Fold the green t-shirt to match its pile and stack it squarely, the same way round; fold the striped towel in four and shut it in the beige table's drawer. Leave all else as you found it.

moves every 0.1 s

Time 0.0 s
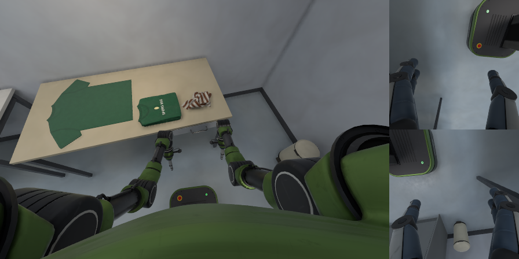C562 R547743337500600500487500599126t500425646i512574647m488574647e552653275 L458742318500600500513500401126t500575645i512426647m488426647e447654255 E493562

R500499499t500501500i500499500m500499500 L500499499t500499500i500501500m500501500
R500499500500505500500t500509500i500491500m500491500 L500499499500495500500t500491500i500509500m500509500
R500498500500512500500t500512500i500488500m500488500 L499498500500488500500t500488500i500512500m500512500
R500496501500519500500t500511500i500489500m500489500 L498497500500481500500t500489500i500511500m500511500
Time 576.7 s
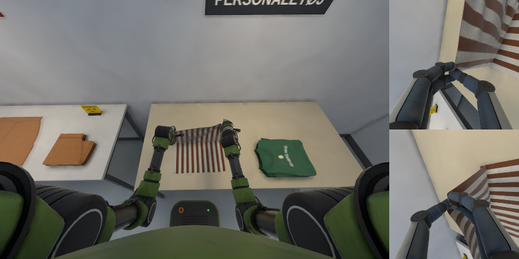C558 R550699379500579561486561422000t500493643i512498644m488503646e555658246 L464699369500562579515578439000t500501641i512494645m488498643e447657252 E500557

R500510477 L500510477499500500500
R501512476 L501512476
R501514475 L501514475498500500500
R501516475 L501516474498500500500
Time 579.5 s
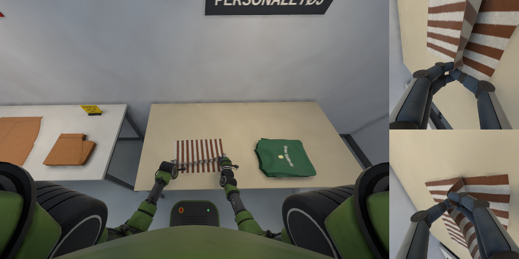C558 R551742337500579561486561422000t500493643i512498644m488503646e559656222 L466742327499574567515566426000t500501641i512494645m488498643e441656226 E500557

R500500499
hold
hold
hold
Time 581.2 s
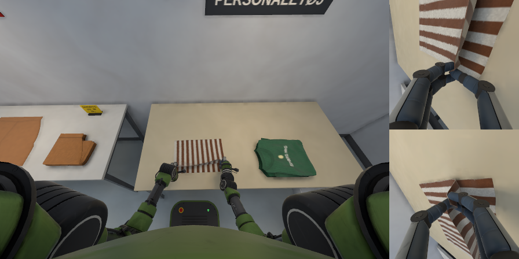C558 R552746331500580560486559421000t500493643i512498644m488503646e560655220 L466746323500577563514563424000t500501641i512494645m488498643e440656226 E500557

R501512483 L501513488497500500500
R501512484 L501512489497500500500
R501512485499500500500 L501512490497500500500
R501511488499500500500 L500510491497500500500
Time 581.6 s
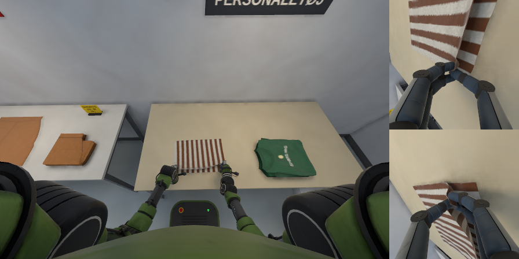C558 R552750326500581559487558420000t500493643i512498644m488503646e560655218 L466750319500579561514560421000t500501641i512494645m488498643e440656226 E500557

R500510489498500500500 L500509492497500500500
hold
L500503497
hold
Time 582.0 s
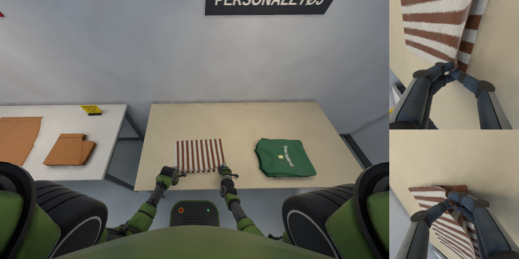C558 R552752324500582558487557419000t500493643i512498644m488503646e560655218 L466752317500581559514558420000t500501641i512494645m488498643e440656226 E500557

hold
hold
R501499499t500525485 L498499502
R501499499500499501500t500519490i500490494m500484491 L496498503t500488493i500514493m500509496
R501498499t500502498i500507500m500501497 L496497503t500504501i500500499m500495501
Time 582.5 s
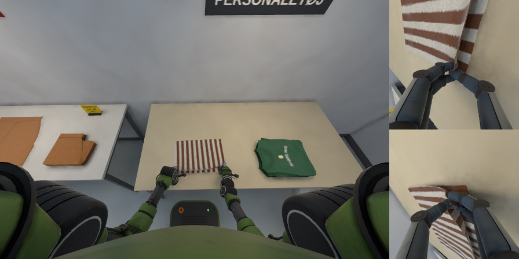C558 R552752324500582558487557419000t500492643i512498644m488503646e560655218 L466752318500581559514558420000t500501641i512494645m488498643e440656226 E500557

R501497498t500496502i500512502m500507500 L497497500t500512504i500494501m500490503
R500497497t500486503i500520503m500516501 L499497498t500520505i500486501m500483503
R500497495t500489503i500516503m500511501 L499497496t500516505i500491501m500488503
R500497493t500488501i500515501m500511500 L500497493t500511502i500491501m500490501
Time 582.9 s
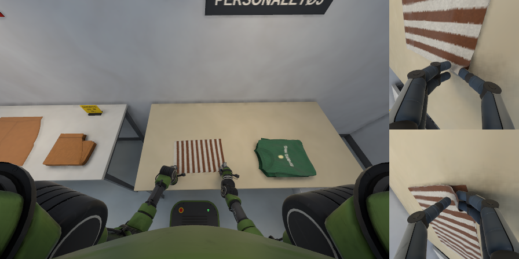C558 R552751323499582557487557419014t500483646i512514646m488515647e560654217 L465751318500581559514558420016t500518646i512484646m488484646e440656226 E500557

R500497490t500495500i500507500m500505500 L500497490t500504500
R500497486t500498500i500503500 L500497486
R500496484t500499500m500502500 L500496484
R500494482m500501500 L500494482
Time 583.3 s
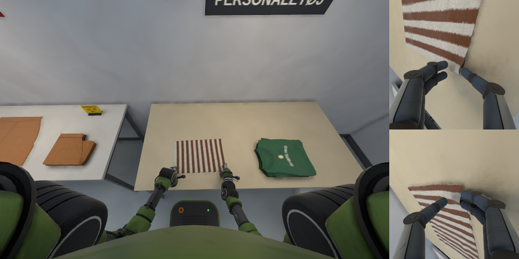C558 R552750319499582557487557419024t500479646i512521646m488520647e561653213 L465751314500581559514558420024t500521646i512480647m488480646e439656222 E500557

R500491482t500498500i500502500m500503500 L500491482t500502500i500497500m500498500
R500485483 L500485483
R500480485t500497500i500504500m500504500 L500480486t500504500i500496500m500496500
R500475489t500497500 L500475489
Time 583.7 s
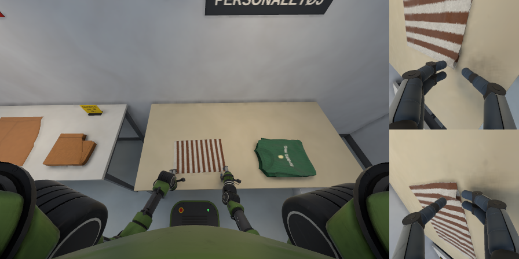C558 R552746314499582557487557419029t500477646i512523646m488523647e564651207 L465746308500581559514558420029t500524646i512477647m488478647e436654217 E500557

R500474492 L499474492
R500480495 L499481495
L500489498
hold
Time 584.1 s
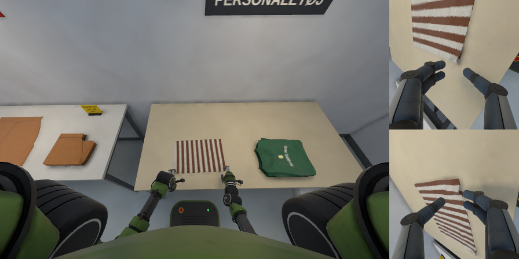C558 R552739312499582557487557419033t500474646i512525647m488525647e566648202 L465739307500581559514558420033t500526646i512476647m488476647e434652213 E500557

hold
L500500500
hold
R496496506500499500500 L501499501501499499500i500499500m500499500
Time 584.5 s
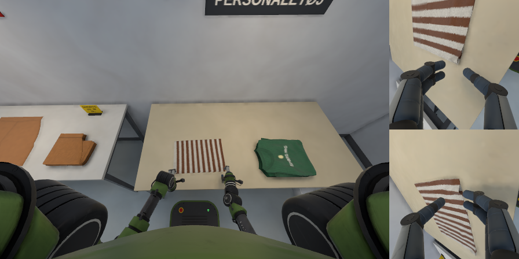C558 R552739311499582557487557419033t500474646i512525647m488525647e566648201 L465739306500581559514558420033t500526646i512476647m488476647e434652213 E500557

R491491515501496499500 L502498504501496498500
R485486524501494499500t500499500i500501500m500501500 L504496508500493497500t500501500
R482486528500492498500 L505495510500491497500i500499500m500499500
R480486530499491498500t500498500i500502500m500502500 L505494511500490497500t500502500i500499500m500498500
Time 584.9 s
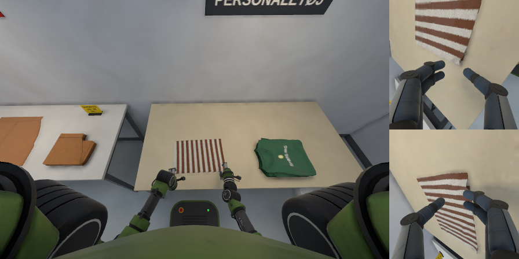C558 R549736318497581558492558419034t500474646i512525647m488525647e566649204 L466738309498581559521558421035t500526646i512475647m488475647e435653214 E500557

R480487530499490498500 L505494511500489497500i500499500
R480488529499490498500t500498500i500502500m500502500 L506493511500489497500t500502500i500498500
R480488528499490498500 L507493511500489496500m500499500
R479488528498489497500t500498500i500502500m500502500 L507492510499488496500t500502500i500498500m500498500
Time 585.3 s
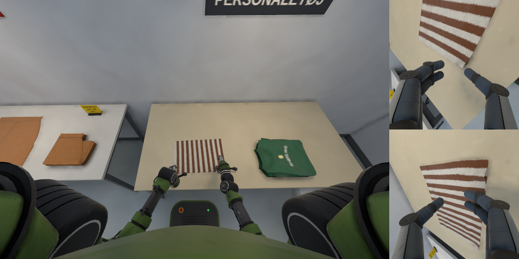C558 R542732327493582556503557418038t500472646i512527647m488527647e564652210 L468736312493581558532557425038t500528646i512473647m488473647e435654217 E500557

R479489528498489496500 L507492510499488496500
R480490527498488496500t500498500i500502500m500502500 L507492510499488496500t500502500i500498500m500498500
R480491525498489496500 L507493509499489496500
R481491524498489496500t500498500i500502500m500502500 L508493508499489495500t500502500i500498500m500498500
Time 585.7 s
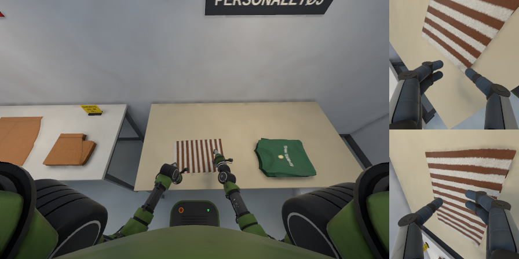C558 R535729336489584553516554417042t500470646i512529647m488529647e562654217 L470734315489582556545554429042t500530646i512471647m488471647e436655220 E500557

R481491523497489496500 L508492508499489495500
R481491523497488495500t500498500i500502500m500502500 L509492509499488495500t500502500i500498500m500498500
R481491524497487495500 L510491508498487495500
R481492524497487494500t500498500i500502500m500502500 L510491508498487495500t500502500i500498500m500498500
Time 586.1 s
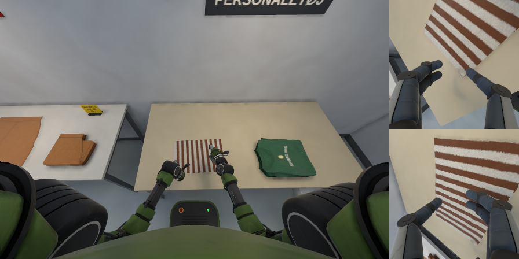C558 R529726344487586549530551419045t500468646i512531647m488531647e560656224 L473731318486583553557551435046t500532646i512469647m488469647e437656223 E500557

R481493524497486494500 L511491507497487495500
R481493523496486494500t500498500i500502500m500502500 L511491507497487495500t500502500i500498500m500498500
R482494523496486494500 L512491506497487495500
R483494522496486493500t500498500i500502500m500502500 L513490506497487494500t500502500i500497500m500498500
